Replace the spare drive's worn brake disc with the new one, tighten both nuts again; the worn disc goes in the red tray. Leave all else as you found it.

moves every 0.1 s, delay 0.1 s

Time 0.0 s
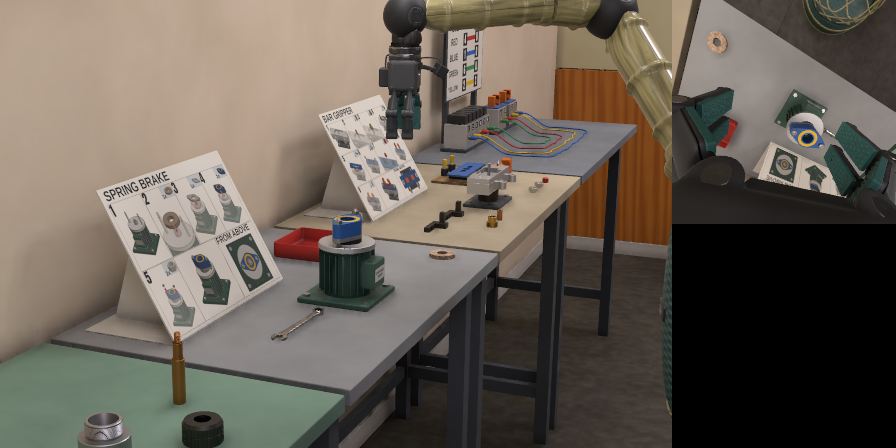C514 R533587787501600500481500402112e643530836

hold
R496503498500506500500
R488508495500515501500
R478514491500527501500
R471520488500539500500e476489473
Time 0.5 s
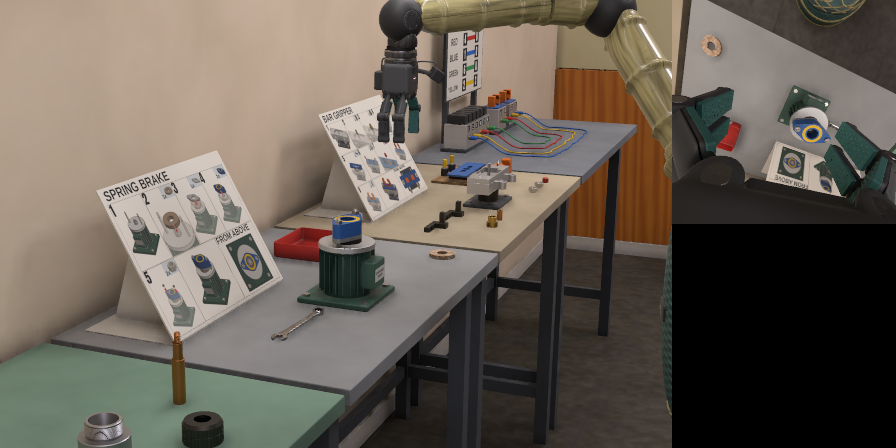C514 R528591785500600500460500409112e639527831

R466525487500547500500e471490468
R464528487499549500500e470490464
R468526489499546501500e473491465
R475523491500540501500e478493470
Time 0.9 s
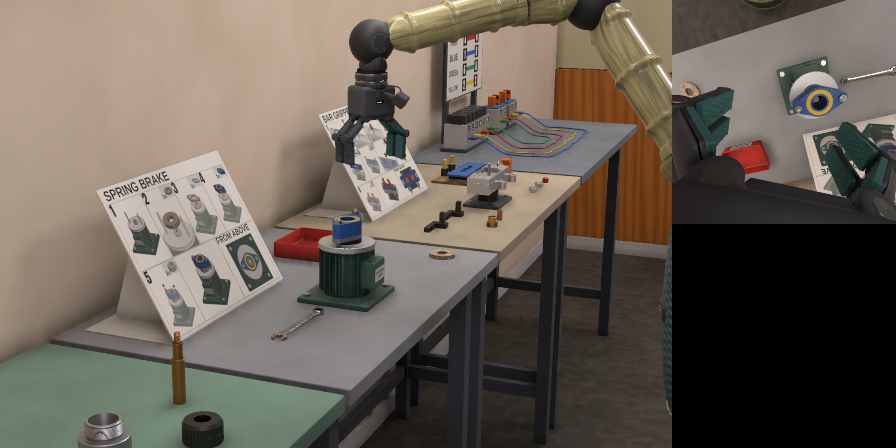C514 R512604779501600500407501464112e626523816

R484519494500530501500e485496479
R492515497500518501500e492498489
R498510499500508501500
R500504500
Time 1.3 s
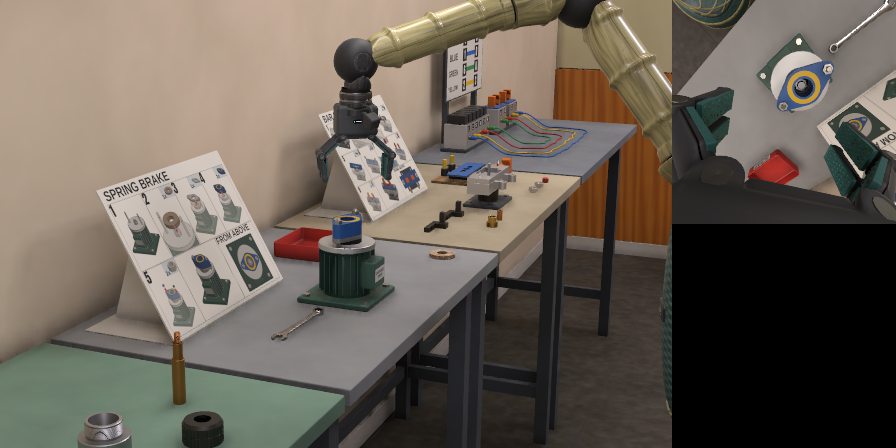C514 R509609778500600500401500487112e622522810

hold
R500499499500500500500
R500500499500500500487
R500501500
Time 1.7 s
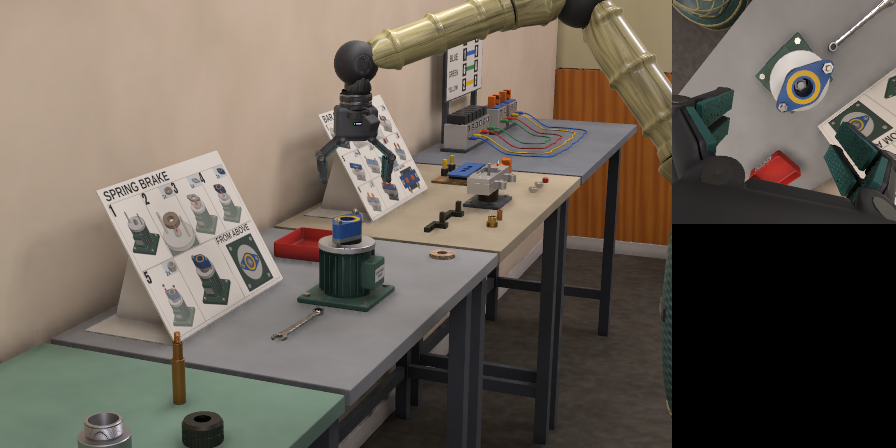C514 R509610778500600500401500487107e622522810

R500504500500500500465
R501507500
R501511499500501500460
R501512499500501500474
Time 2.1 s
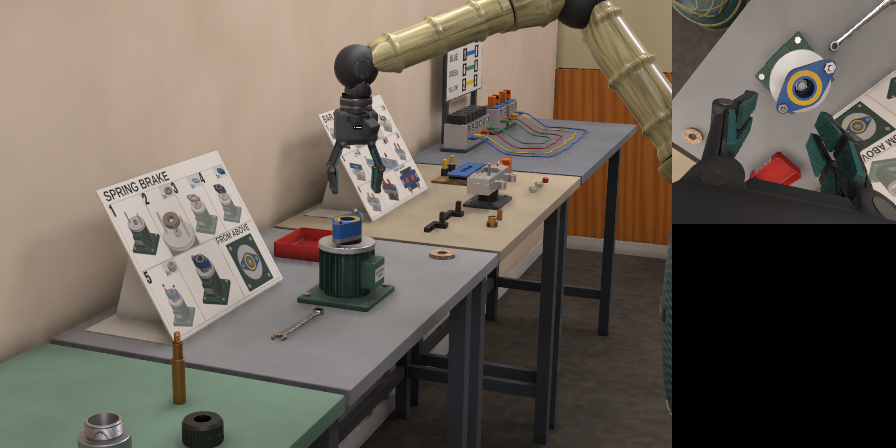C514 R509613778500600500401500488060e621522810

R500513499500500500466
R500512500
R500511500500500500489e497504503
R500511500e497504503
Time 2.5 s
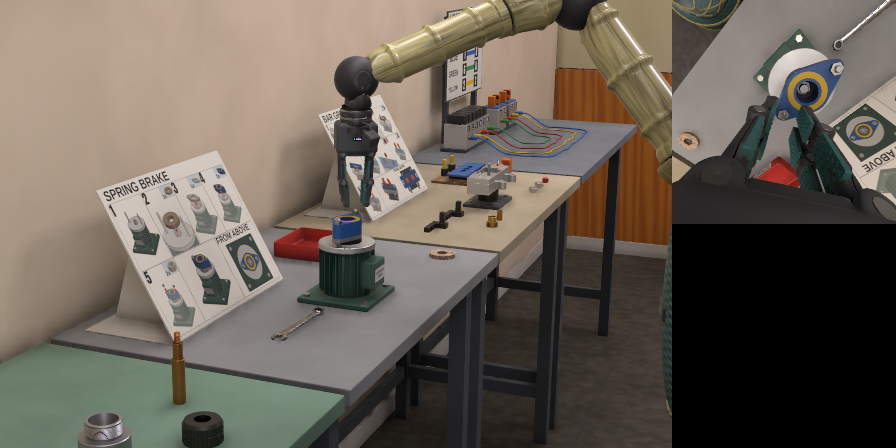C514 R509619778500600500401500488022e620523810

R500512500e497503502
R501509500e498502501
R501504500e499501501
Re500501500
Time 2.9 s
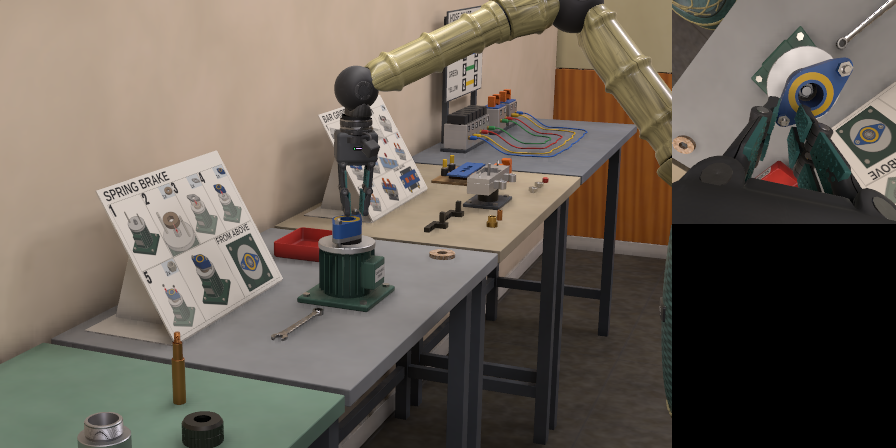C514 R509622778500600500401500488022e619524811

hold
hold
R500500499500501500500
R500500499500502500478
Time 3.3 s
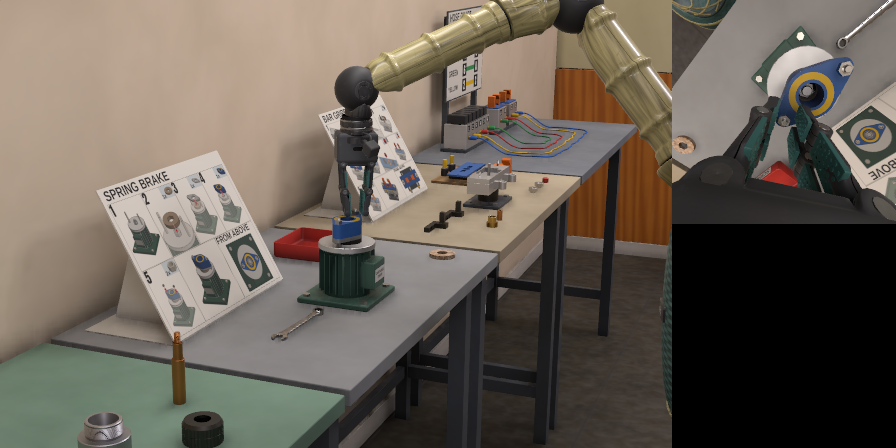C514 R509622778500600500401500489022e619525811

hold
hold
hold
hold
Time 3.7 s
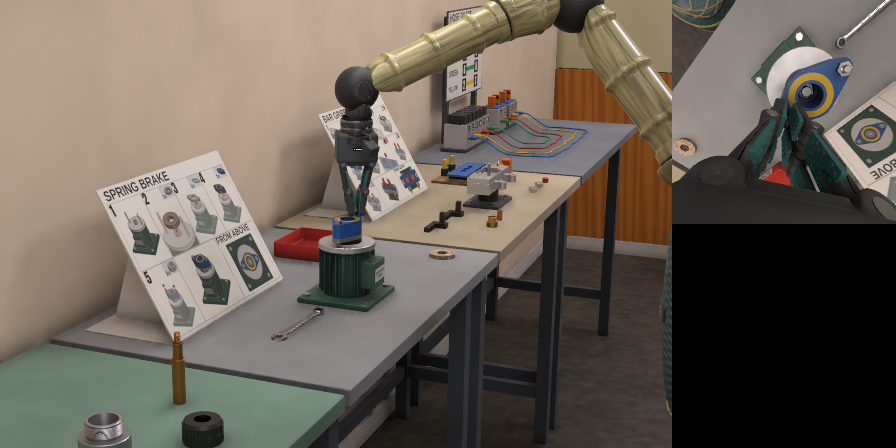C514 R509622778500600500401500490006e619524810

R500499500501491500500
R500499500501477500500e499508514
R500499500500462500500
R500499500500449500500e498521529
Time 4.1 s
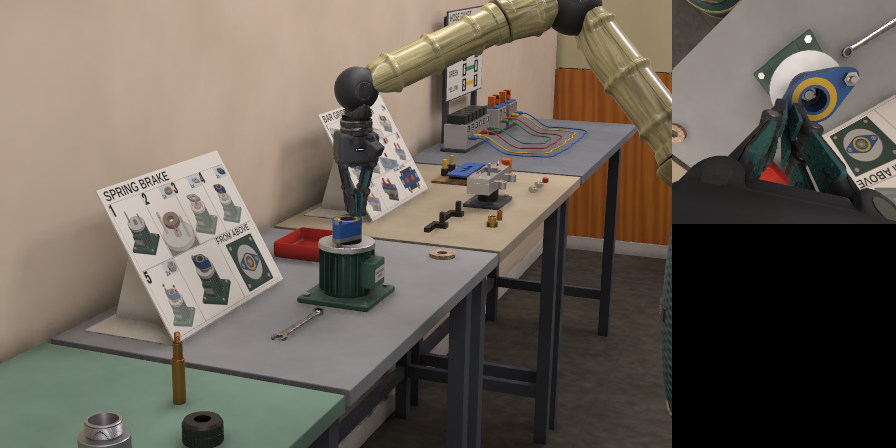C514 R509622778500600500408500460006e618527815

R500499500500443500500
R500499500500442500500e497525528
R500500500500443500500
R500500500500444500500e496523522
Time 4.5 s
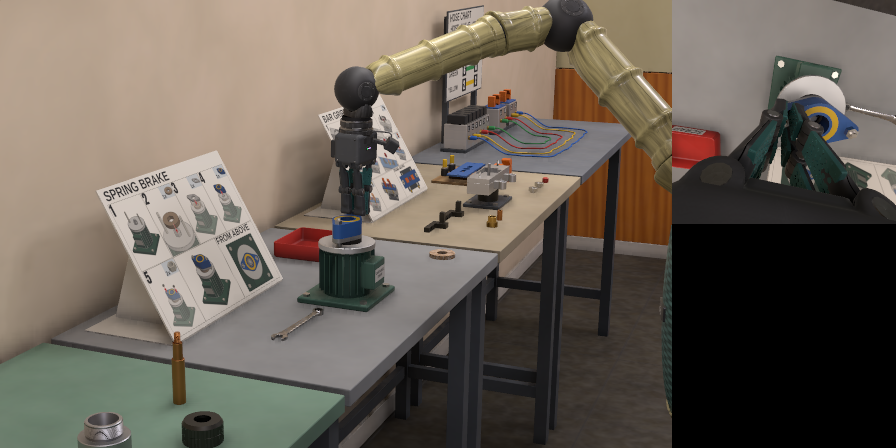C514 R509622778500600500481500402006e617538826

R500500500500445500500
R500500500500446500500e496522518
R500500500500446500500
R500500500500446500500e495520515
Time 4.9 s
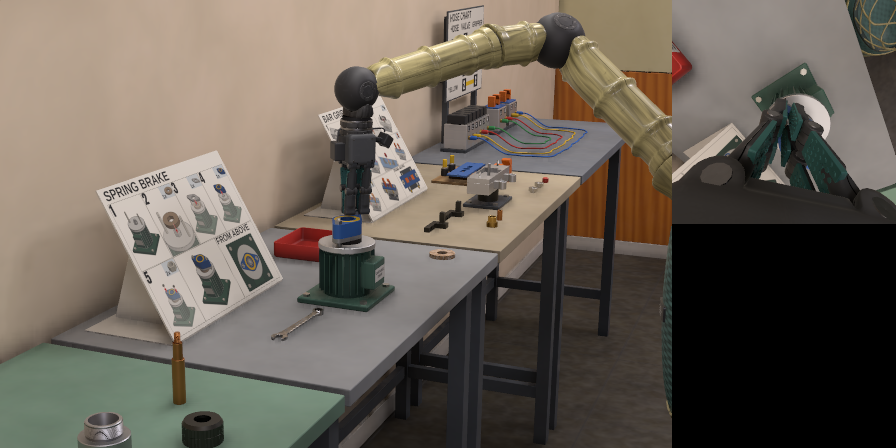C514 R509622778500600500559500419006e615547834

R500500500500446500500
R500500500500445500500e496519512
R500500500501446501500
R500500500501447501500e496517510
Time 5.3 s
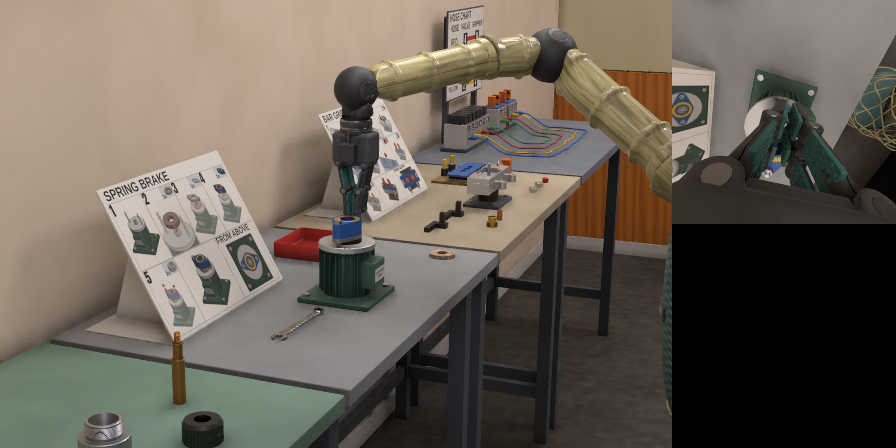C514 R509622778500600500598500479006e613555839

R500500500501448501500
R500500500501448500500e497516508
R500500500501448500500
R500500500500448501500
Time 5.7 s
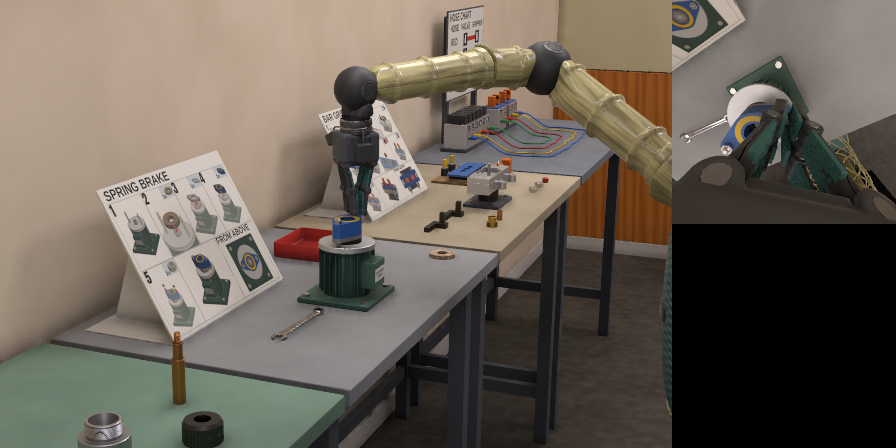C514 R509622778500600500584500555006e611562843

R500500500501448501500e497514507
R500500501501448501500
R500500501500448501500e497513506
R500500500501455500500
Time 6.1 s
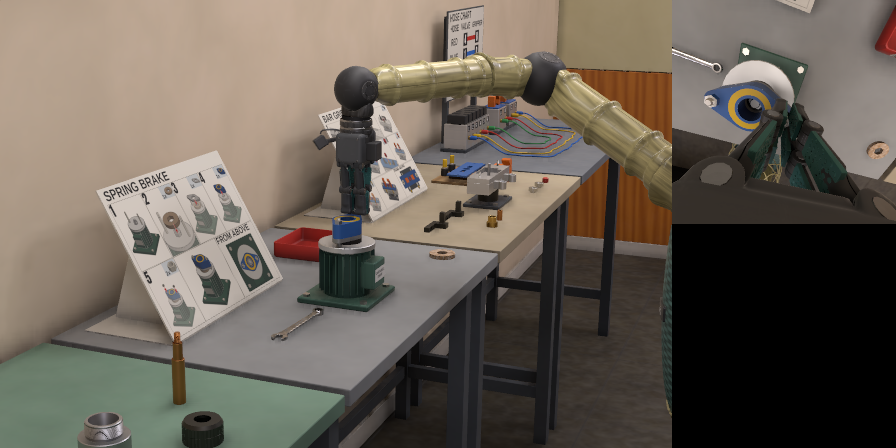C514 R509622778500600500520500598006e610567845

R500500500501467500500
R500500500500480501500e499506502
R500500501500491500500
hold
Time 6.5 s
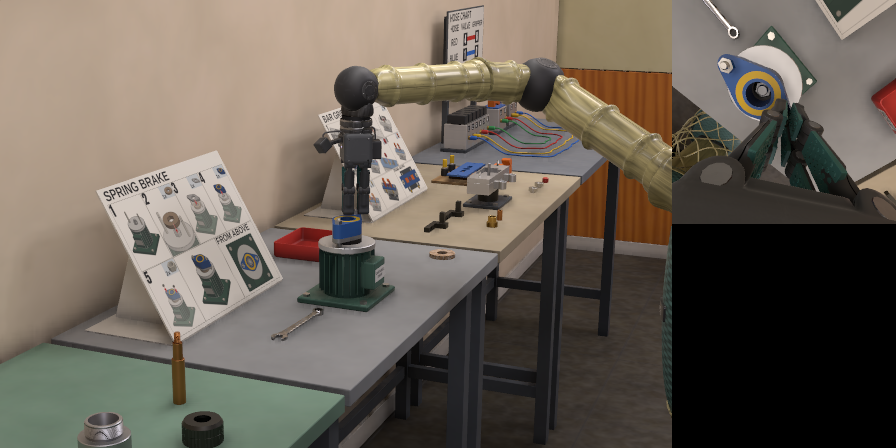C514 R509621778500600499485501599006e609570846

hold
R500500500501501500516
hold
hold
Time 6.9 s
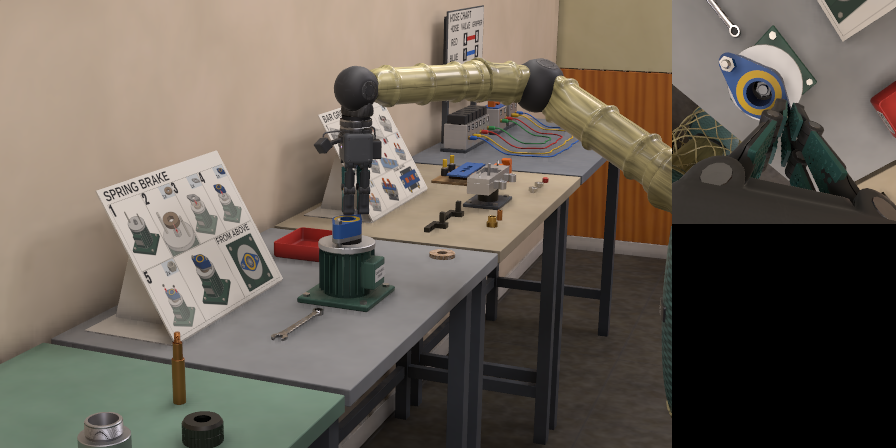C514 R509621778500600500486500599020e609570846

hold
R501500499500502500500
R501500499500514500500
R500500500500528500500e503494499
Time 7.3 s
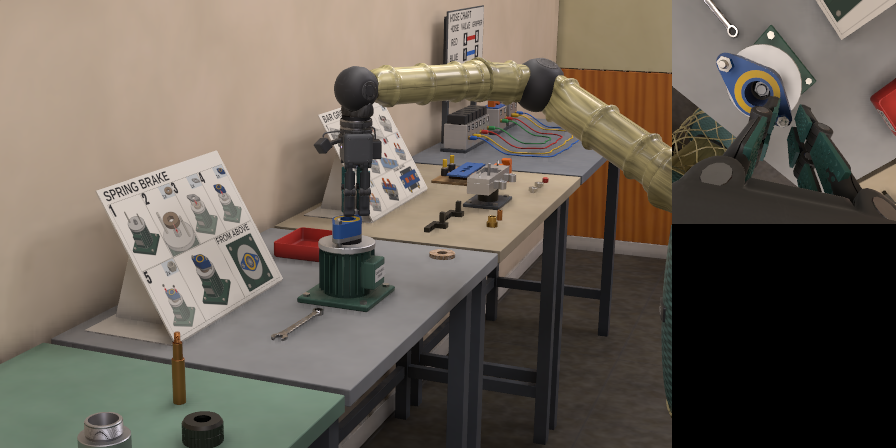C514 R509622778500600500501500600022e609569846

R500499499500539500500
R500499499500547500500e503489496
R500499499500551500500
R500500499500552500500e504487495
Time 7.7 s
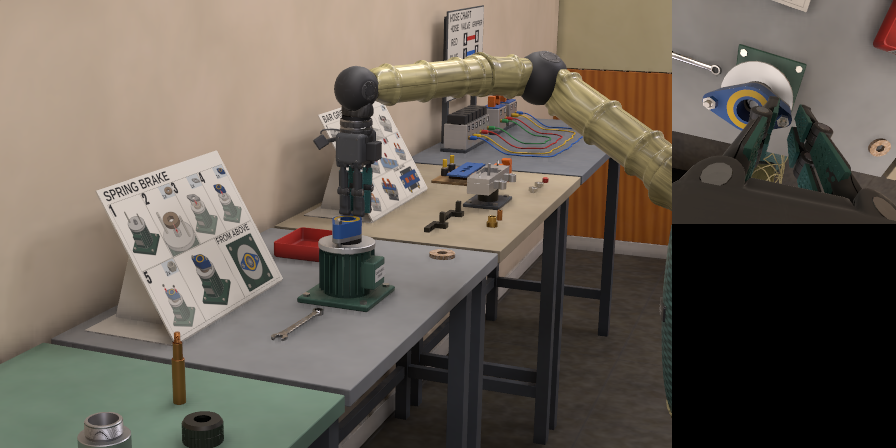C514 R509622778500600500558500581022e610564844

R500500499500553500500
R500499500500554500500e504486494
R500499500500553500500
R500499500500553500500e504486493
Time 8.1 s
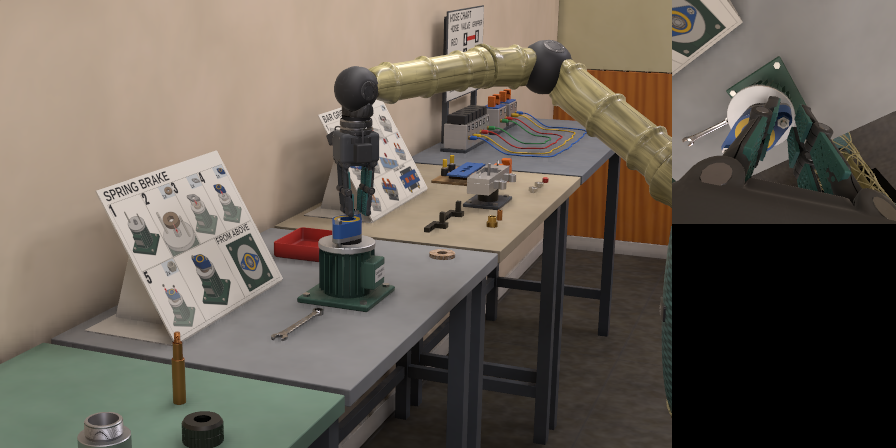C514 R509622778500600500599500514022e612558841

R500499499500553500500
R500500499500554500500e504483490
R500500499500554500500
R500499499500553500500e505483489
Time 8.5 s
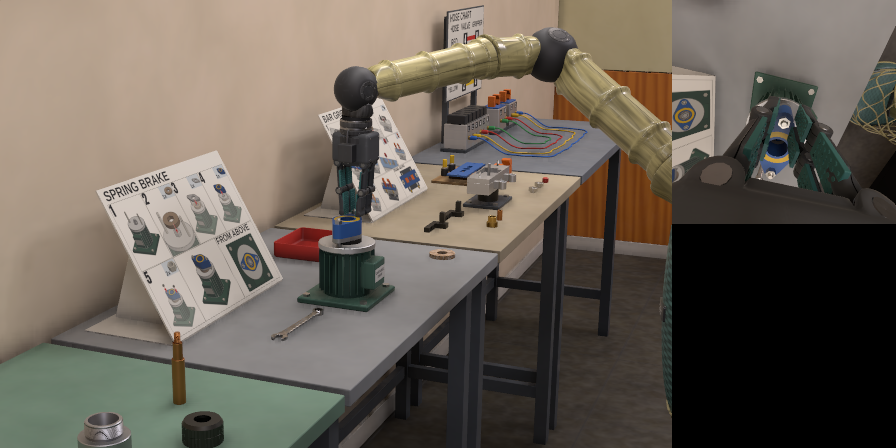C514 R509622778500600500572500430022e614550837

R500499500500553500500
R500500500500554500500e505482487
R500499499500555500500
R500499499500555500500e504480484
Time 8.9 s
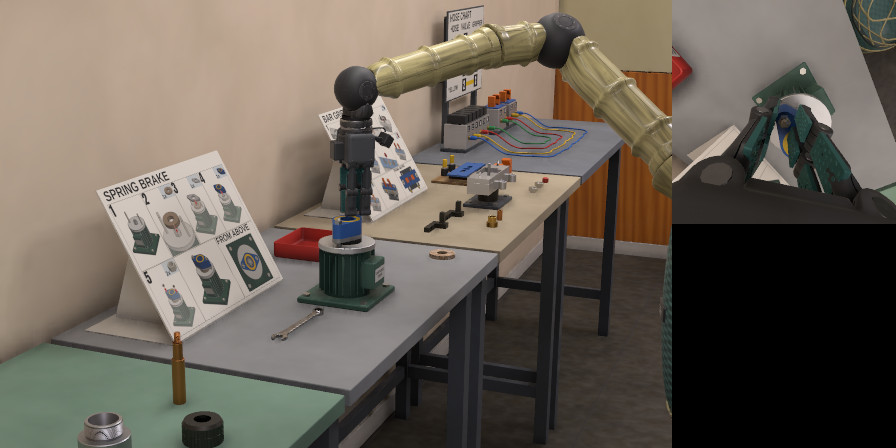C514 R509622778500600500508500400022e616542830

R500499499500555500500
R500500500500556500500e505478480
R500499499500556500500
R500499499500556500500e504478475
